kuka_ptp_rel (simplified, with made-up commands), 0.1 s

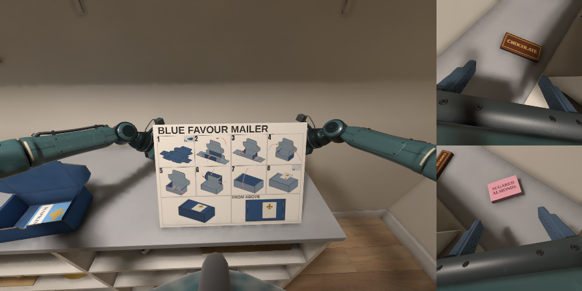R joints 79 52 -93 71 122 -42 -51, 622 -260 63, 42 56 -71, 80 -60 -1, 95. L joints 85 44 -103 79 122 -38 -48, 596 153 62, 31 -62 -72, -89 -45 0, 110. Torso joints 330. Base. Camera 116 -1 490, 78 -1 -62, -1 -100 0

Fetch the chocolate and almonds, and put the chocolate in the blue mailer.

R: PTP_REL {A1 -0.04, A2 -3.22, A3 -0.23, A4 -3.09, A5 0.93, A6 -0.11, A7 -1.23}
L: PTP_REL {A1 -1.23, A2 -3.03, A3 1.27, A4 -2.92, A5 1.11, A6 -1.40, A7 -2.72}
L: GRIP(110.0)
SET_torso({t1 -1.3})
